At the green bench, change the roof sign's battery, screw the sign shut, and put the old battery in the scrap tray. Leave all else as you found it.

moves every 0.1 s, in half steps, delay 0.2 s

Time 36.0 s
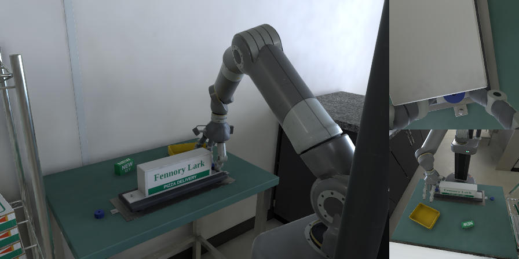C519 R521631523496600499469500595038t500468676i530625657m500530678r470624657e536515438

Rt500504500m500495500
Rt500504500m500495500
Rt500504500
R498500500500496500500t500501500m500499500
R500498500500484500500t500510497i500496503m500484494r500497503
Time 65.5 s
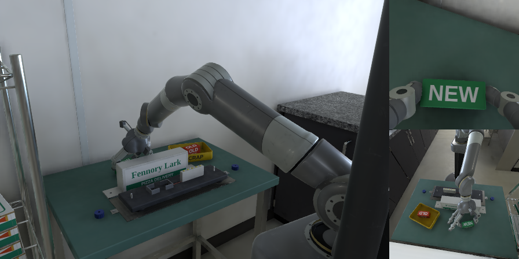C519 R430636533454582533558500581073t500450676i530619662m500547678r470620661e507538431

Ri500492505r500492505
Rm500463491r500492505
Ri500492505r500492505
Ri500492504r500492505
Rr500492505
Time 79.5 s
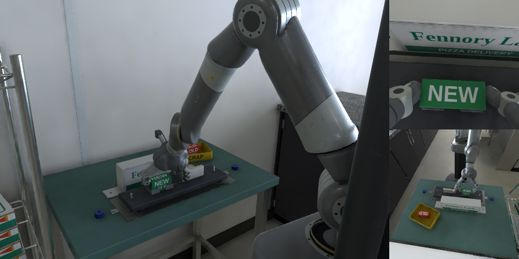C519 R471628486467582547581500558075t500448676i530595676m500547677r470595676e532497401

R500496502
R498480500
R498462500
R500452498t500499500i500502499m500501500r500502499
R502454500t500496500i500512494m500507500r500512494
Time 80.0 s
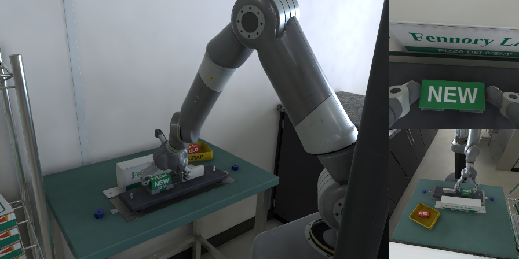C519 R471627486467582546581500558080t500446676i530595676m500550677r470595676e531497399

R502472502t500494500i500520489m500509500r500520489
Rt500495500i500520488m500507501r500520488
R500500500t500497500i500516489r500516489
Ri500511491r500511491
Rr500507494
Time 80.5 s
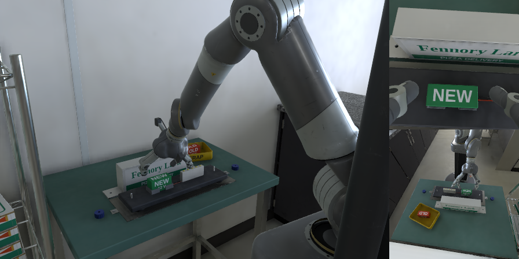C519 R471618486467582546581500558093t500441676i530613667m500557678r470612667e530496389

Rt500499500
Rt500494501i500498501m500505501r500498502
Rt500484503i500492506m500515502r500486511
Rt500475502i500483512m500523501r500474517
Rt500472499i500477513m500522500r500475516
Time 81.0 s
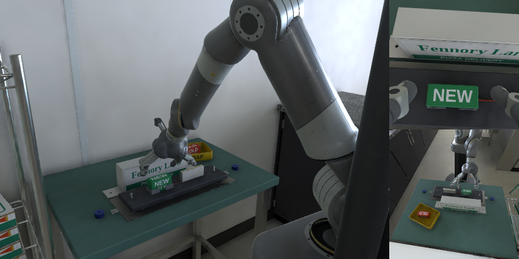C519 R471618486467582546581500558097t500439676i530619662m500559679r470623658e529496388

Rt500482497i500482508r500480510
Rt500490497i500491503m500510498
Rr500494502
Ri500501499
Rt500504499i500496499m500497499r500495500
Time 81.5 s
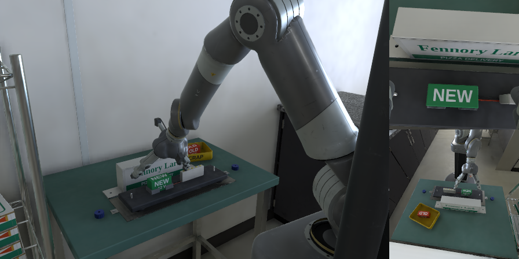C519 R471618486467582546581500558152t500410677i530590679m500587679r470592678e529496388

R498496504500494500500t500512500i500488500m500488500r500488500
R496492508500488502500t500512500i500489500m500488500r500488500
R495484512500482504500t500510500i500489500m500489500r500489500
R493478514500474504500t500508500i500489500m500489500r500489500
R489472517500468506500t500507500i500489500m500489500r500489500
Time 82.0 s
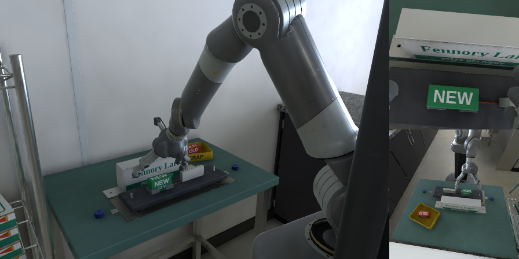C519 R470617487464582545579500562139t500417676i530580679m500579678r470580678e532495391

R489470519500466506500t500506500i500489500m500489500r500489500
R489472521500464506500t500507500i500489500m500489500r500489500
R487476519500462508500t500507500i500489500m500489500r500489500
R489482521500464508500t500508500i500489500m500489500r500489500e502512536
R489488521500464506500t500509500i500489500m500490500r500489500e494516536
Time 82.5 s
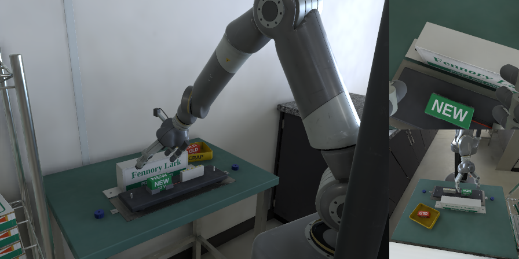C519 R467610491449580533557503582113t500427677i530564679m500563678r470564678e543493403

R487492521500464506500t500510500i500496500m500495500r500496500
R487496523500464506500t500510500i500496500m500496500r500496500
R489498523500464508500t500510499i500497500
R487500519500464508500t500501500i500498500
R487500521500464506500t500510499i500493499m500492499r500492499
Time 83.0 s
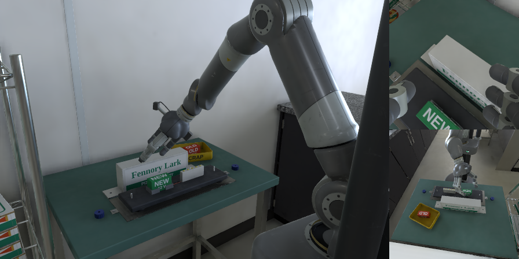C519 R463607496437576513526504597089t500439677i530552678m500551678r470552678e542497414

R487502521500464506500t500504500i500499500m500499500r500499500
R487502521500464506500m500501500
R487500521500464506500t500501500
R487500521500464508500
R485502521500464508500
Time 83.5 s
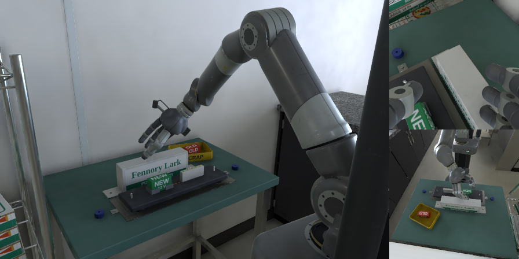C519 R459607501432573491491504599077t500447676i530548678m500548678r470548678e540507429

R485502521500464506500
R483500521500466506500
R487500519500470506500
R489500517500472506500
R491500513500478506500
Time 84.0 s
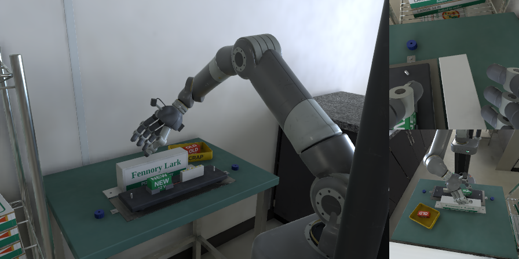C519 R455607506435569468457502590078t500448676i530549678m500549678r470549678e538522445

R492500508500486504500
R496500502500492502500
hold
R500500500
hold
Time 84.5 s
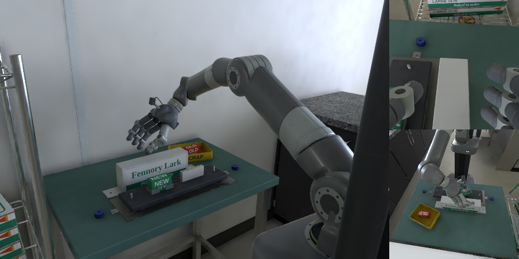C519 R453607509440567456442500581078t500448676i530549678m500549678r470549678e536534453

hold
hold
R512510507
R527522519
R542536530
R548546533
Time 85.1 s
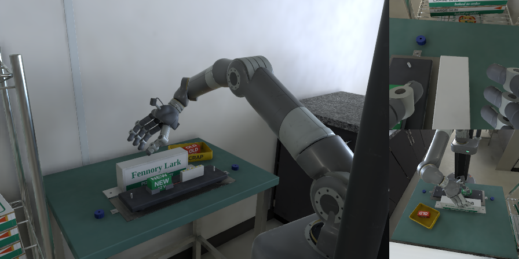C519 R455608510440567456442500581078t500448676i530549678m500549678r470549678e537534454

R535558524
R519562513
R506556504
R502542502t500504500i500496500m500496500r500496500
R500522500t500512500i500488500m500488500r500488500
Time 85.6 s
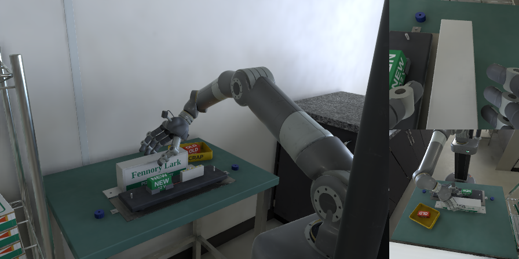C519 R464623516440566456442500581078t500448676i530549678m500549678r470549678e540542460

Rt500512500m500488500
Rt500512500i500489500m500489500r500489500
Rt500505500m500495500
Rt500501500i500499500m500499500r500499500
R502500500t500508498i500496499m500497499r500497499
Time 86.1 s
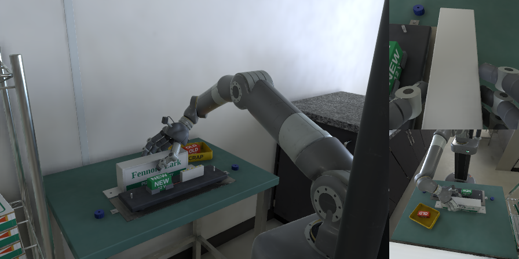C519 R464627516439567456442500581055t500459676i530538679m500537678r470537679e540545461

Rt500516496i500493498m500493498r500493498
Rt500521494i500489497m500490497r500490497
Rt500520495m500490498r500490498
Rt500520495i500489498m500489498r500489498
hold
hold
R500498500
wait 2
R500480500e494490492
R500460500
R500436500
R502422500
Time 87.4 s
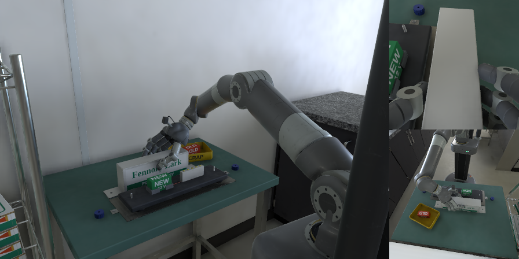C519 R464626516440567456442500581052t500460676i530536678m500536678r470536678e539544461

R512414491
R523420479
R544440462
R561464449500500500500
R571484440
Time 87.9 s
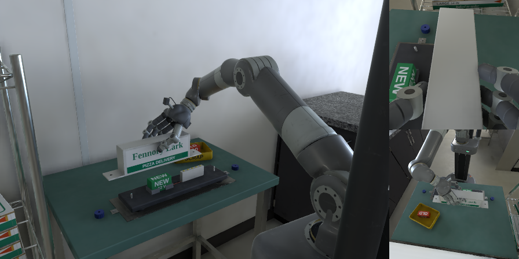C519 R466606514439567457442500581052t500460676i530536678m500536678r470536678e542532456

R573498440
R557520451
R540540468
R519548485e496508504
R506540496
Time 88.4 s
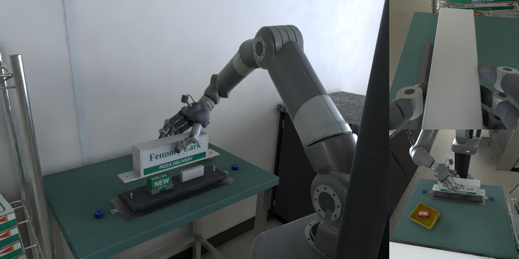C519 R483603500439567458443499582052t500460676i530536678m500536678r470536678e551514444

R500522498
hold
hold
hold
R502510500
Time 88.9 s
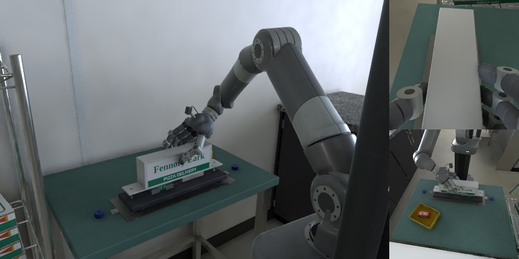C519 R486612498439567457442500581052t500460676i530536678m500536678r470536678e551515446

R502520500
R502524500
R500522500
R500520500
R502518500
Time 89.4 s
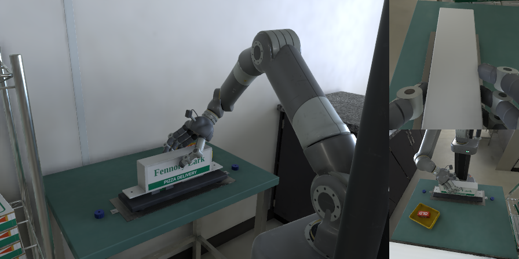C519 R486615498439567457442500581052t500460676i530536678m500536678r470536678e550517447

R502510500
hold
R500500500
hold
Rt500517496i500494499m500490498r500494499
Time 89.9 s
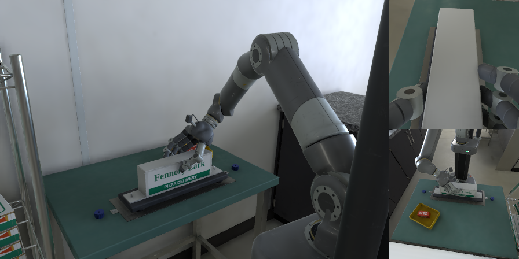C519 R486619498439567457442500581052t500460676i530536678m500536678r470536678e550519448

Rt500510501i500504502m500499502r500504502
Rt500487507i500529505m500514504r500530505
Rt500461505i500566493m500535504r500566493
Rt500449499i500577479m500549499r500577479
Rt500458494i500557476m500539496r500557476
R500500500t500478495i500527483m500522495
Rt500490496i500510491r500511491
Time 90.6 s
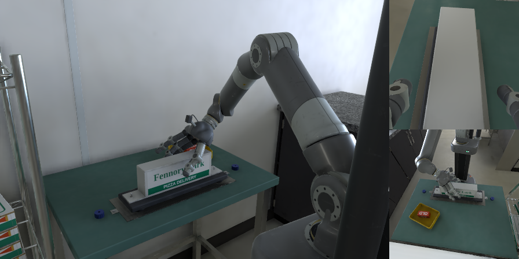C519 R486619498439567457442500581130t500424681i530607671m500577682r470606670e550519448

Rt500495498i500504496
R500496500t500495498
R502480500t500497499i500503497
R506466504502502498500t500504500i500505496m500496500
R529472520505506488500t500513500m500488500
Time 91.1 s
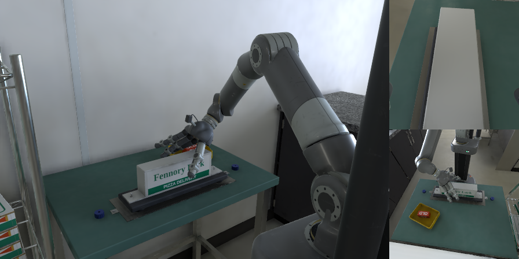C519 R486619498439567457442500581152t500407676i530620661m500590678r470624657e550519448

R554490537509508479500
R567506548511510475500t500510499m500490499
R571516552513512473500t500508499m500490499
R569520550513512473500t500507500m500489500
R569522550513510473500t500507500m500488500
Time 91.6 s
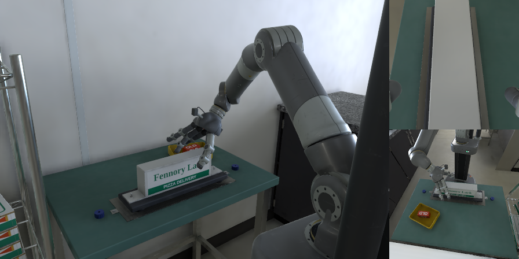C519 R498616507448578466448503585132t500421676i530623659m500576678r470625657e551515445

R571522552512510471500t500507500m500487500e484506499
R571522552514512471500t500507500m500488500
R569522550514512471500t500508500m500488500
R571522550512512471500t500508500m500488500
R569522552512510471500t500509500m500488500
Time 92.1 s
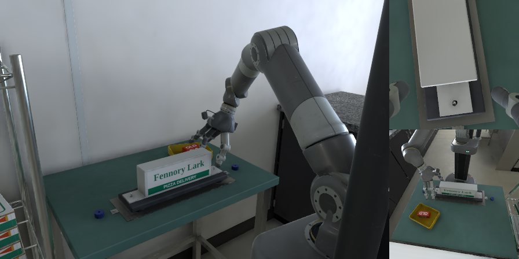C519 R518622521467593481459504591104t500431676i530623659m500558678r470625657e549516445

R569524550515510473500t500509500m500488500
R569524550515512473500t500510500m500488500
R565522549513510473500t500510500m500488500
R550518539511508477500t500510500m500489500
R537512526509506483500t500510500m500495500
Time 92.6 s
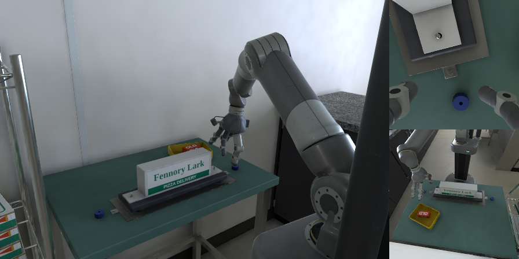C519 R538628536490599495470502595074t500443676i530623659m500540678r470625657e546520448

R519506513t500511500m500496500
Rt500512500
R500500500t500512500
Rt500504500
Rt500507498i500500499m500487497r500497503
